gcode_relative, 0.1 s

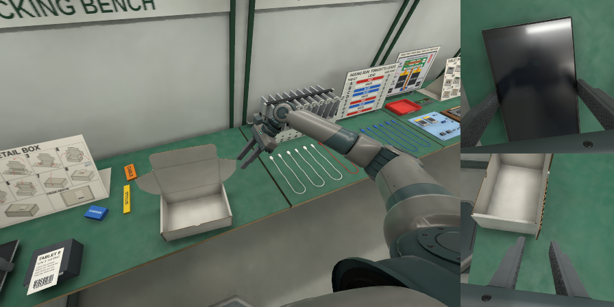R 600 -247 192, 4 57 -82, 100 -9 -2, 39. L 546 699 36, 0 0 -100, 2 -100 0, 124. Base. Camera 131 -26 774, 65 -24 -72, -34 -94 0

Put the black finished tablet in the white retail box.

T2 G91 G1 X0.5 Y-10.4 Z16.6 A0.0 B0.0 C1.5 S104.0
